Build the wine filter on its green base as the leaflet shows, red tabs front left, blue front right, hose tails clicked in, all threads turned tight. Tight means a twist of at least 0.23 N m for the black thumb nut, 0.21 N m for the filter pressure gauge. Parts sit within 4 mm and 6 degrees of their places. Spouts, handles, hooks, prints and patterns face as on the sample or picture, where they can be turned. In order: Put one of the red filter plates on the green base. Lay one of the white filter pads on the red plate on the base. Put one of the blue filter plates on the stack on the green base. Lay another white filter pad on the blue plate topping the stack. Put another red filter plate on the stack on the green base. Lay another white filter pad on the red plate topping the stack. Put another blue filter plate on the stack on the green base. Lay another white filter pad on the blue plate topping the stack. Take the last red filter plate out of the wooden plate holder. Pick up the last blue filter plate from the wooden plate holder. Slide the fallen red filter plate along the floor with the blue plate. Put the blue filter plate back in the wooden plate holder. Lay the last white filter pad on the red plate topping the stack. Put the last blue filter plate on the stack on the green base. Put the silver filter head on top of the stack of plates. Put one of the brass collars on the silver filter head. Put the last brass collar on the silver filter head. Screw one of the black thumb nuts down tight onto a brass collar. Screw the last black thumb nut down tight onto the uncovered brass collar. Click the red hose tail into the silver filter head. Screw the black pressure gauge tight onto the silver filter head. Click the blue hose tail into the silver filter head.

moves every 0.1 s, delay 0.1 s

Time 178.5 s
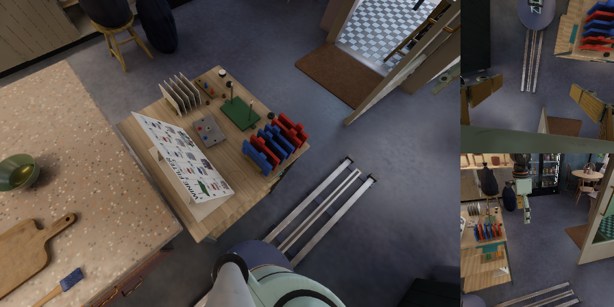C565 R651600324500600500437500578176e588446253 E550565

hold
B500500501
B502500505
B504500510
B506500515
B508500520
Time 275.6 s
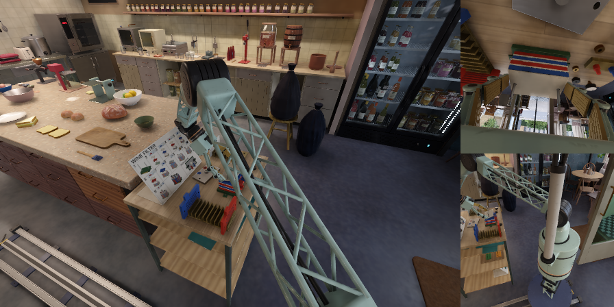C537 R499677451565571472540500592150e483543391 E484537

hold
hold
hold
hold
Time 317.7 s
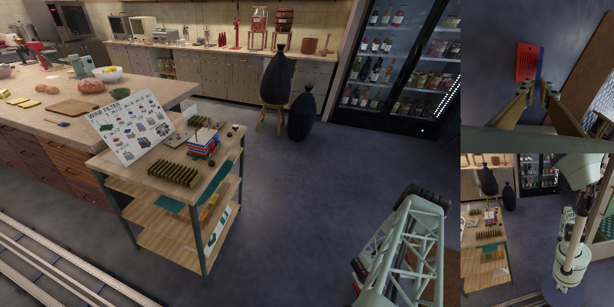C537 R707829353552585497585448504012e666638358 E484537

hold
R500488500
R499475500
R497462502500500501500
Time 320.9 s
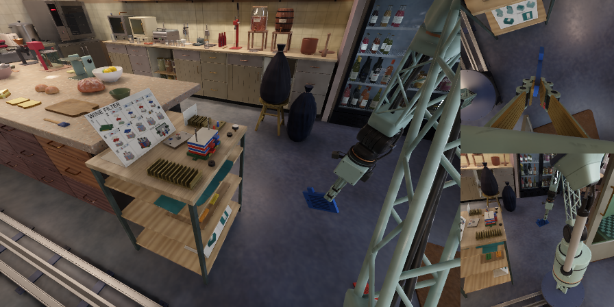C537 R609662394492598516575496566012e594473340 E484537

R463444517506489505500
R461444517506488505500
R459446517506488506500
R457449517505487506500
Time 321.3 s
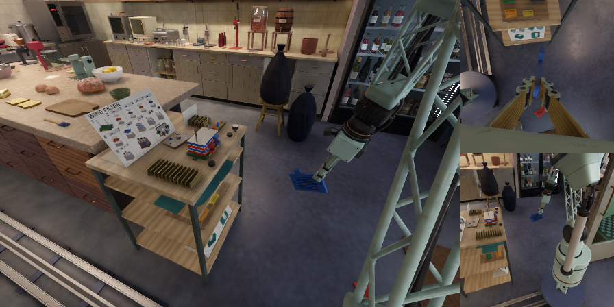C537 R593638401484597520563494578012e580460325 E484537

R454451517505486507500
R451454517504485507500
R449456517503485507500
R446459517502484508500
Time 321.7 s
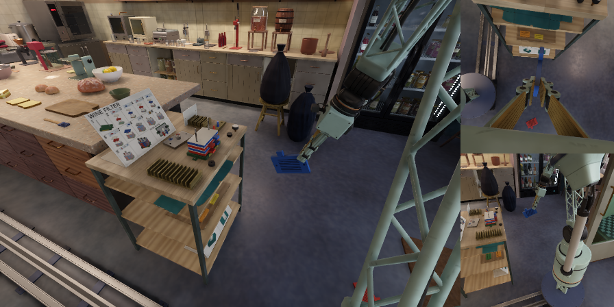C537 R573618408474594520546494589012e569453314 E484537

R444462516501483509500
R441466517500482510500
R439469516500481510500
R437473516499481510500
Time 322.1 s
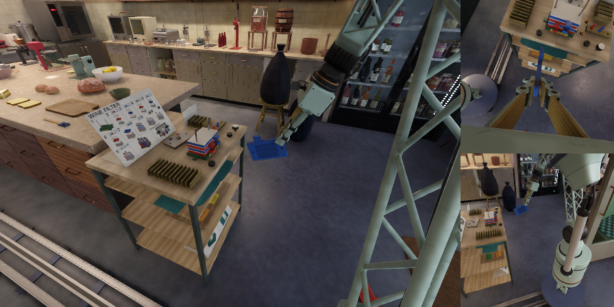C537 R548602415461592511522498597012e561452314 E484537

R436476515497481510500
R435481515496480510500
R434485515496480511500
R433488514495480511500
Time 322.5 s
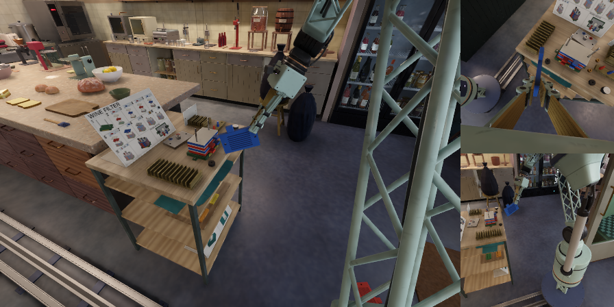C537 R521593421452587492493505600012e554457325 E484537

R433491513494480510500
R432494513494479509500
R431496512494479509500
R431497512493480509500
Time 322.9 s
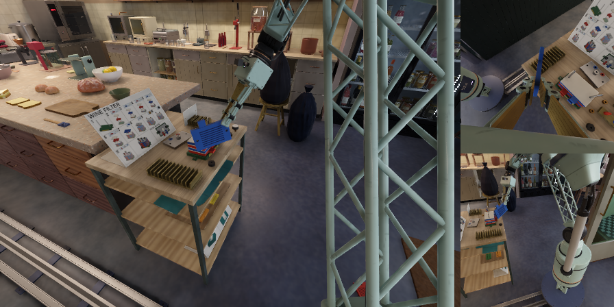C537 R493589426450581468461512591012e543468344 E484537

R431498512494480509500
R431498512495480509500
R432498511496481509500
R435498511497481508500
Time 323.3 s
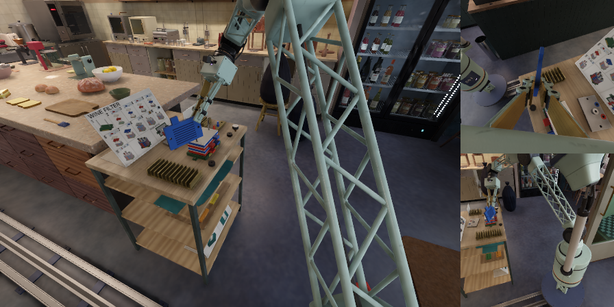C537 R464588432458573447433515573012e525486365 E484537

R437499510498482508500
R439504510499483507500
R443510509500484507500
R450523508501486507500
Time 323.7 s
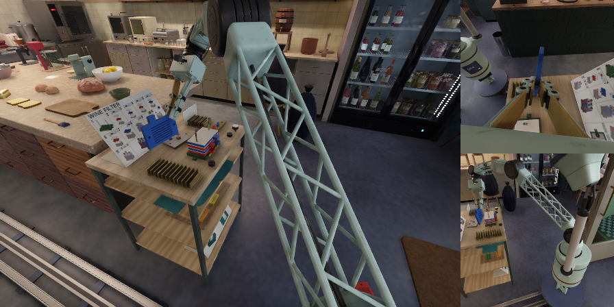C537 R438588436470571436415510551012e504508379 E484537

R460537506501489506500
R474546504501493505500
R487549503
R496541501500500503500
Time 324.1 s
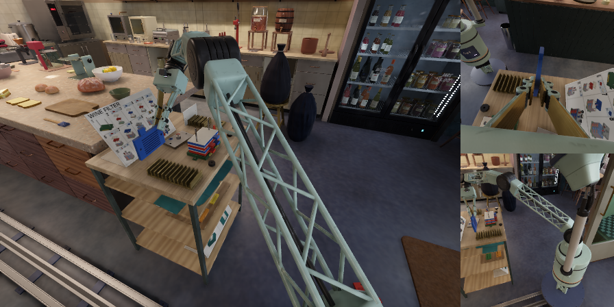C537 R423604439477571433407505537012e490529387 E484537

R499531501
R500518501501500500500
hold
hold
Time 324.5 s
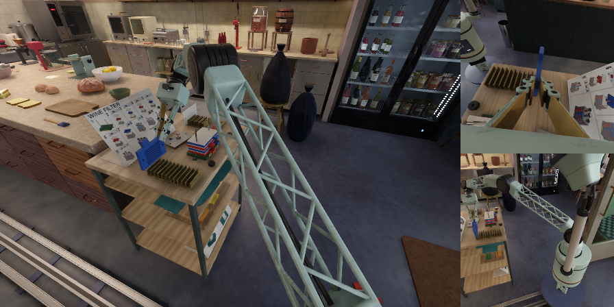C537 R423616439476570433407503537012e489533389 E484537

hold
R499505500500501501500
R499510500500502502500
R500510499
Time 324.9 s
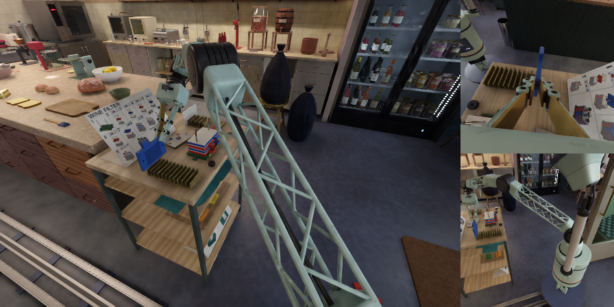C537 R422617439475571434407502538012e489532389 E484537

R500508500
R500507500
R500506500
R500503500500500500500
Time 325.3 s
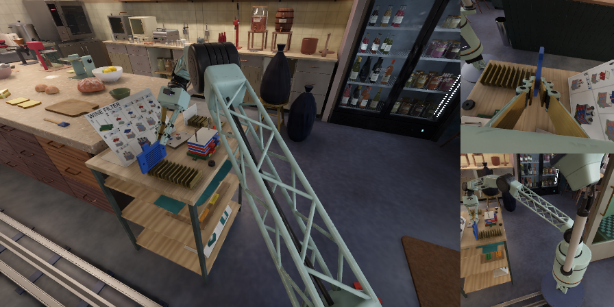C537 R422621439474571434408502539012e489532389 E484537

hold
hold
R500507500
R500514500
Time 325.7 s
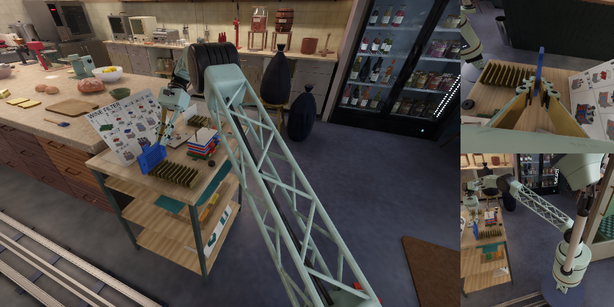C537 R422622439474571435408502539012e489532389 E484537

R500514500
R500509500
R500504500
hold
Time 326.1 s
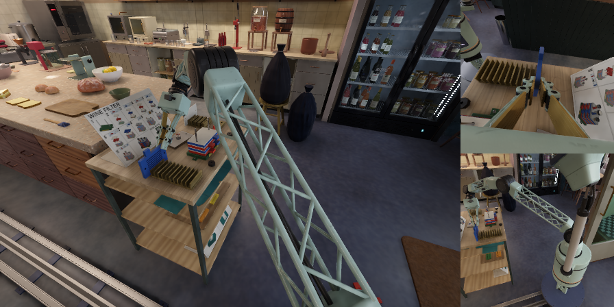C537 R422628439474571434408502539012e489535390 E484537

hold
hold
R500500500500500500527
hold
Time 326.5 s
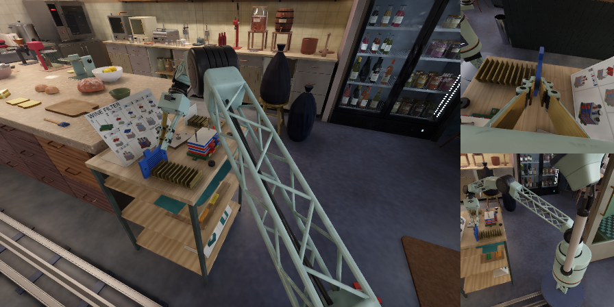C537 R422628439474571435408502539012e489534390 E484537

hold
hold
hold
hold
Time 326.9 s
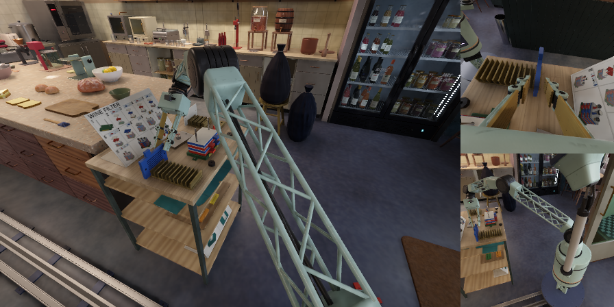C537 R422628439474571435408502539040e489534390 E484537

hold
hold
hold
hold
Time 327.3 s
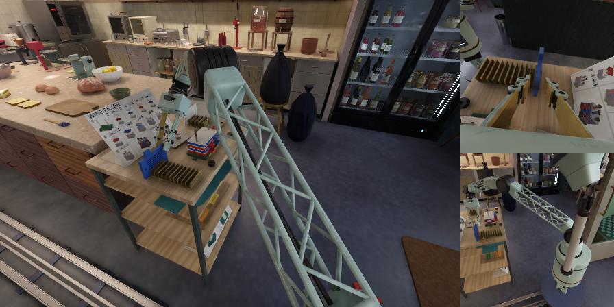C537 R422628439474571435408502539040e489534390 E484537

hold
hold
R501489502
R502476505
R503459507
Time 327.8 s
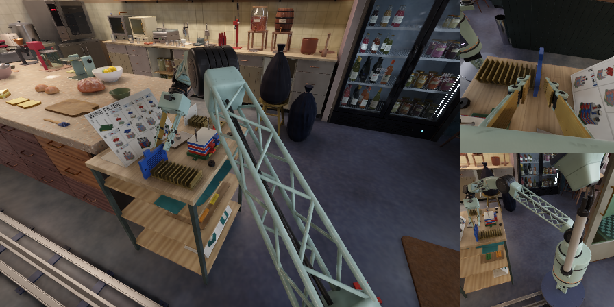C537 R422626439474571435408502539040e489534390 E484537

R506449509
R518444506499502499500
R531450502497505498500
R544466496497507498500
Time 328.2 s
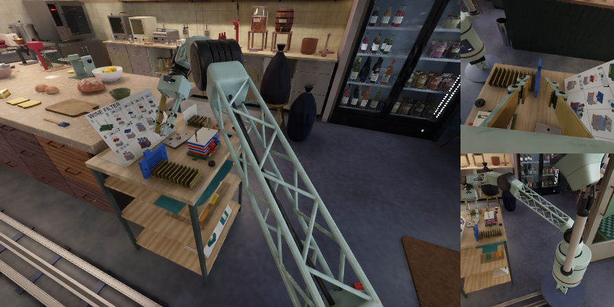C537 R426606442474572436408502540040e492529388 E484537

R553486491498508497500
R559496486500508496500
R563498485502509496500
R565499485505509495500
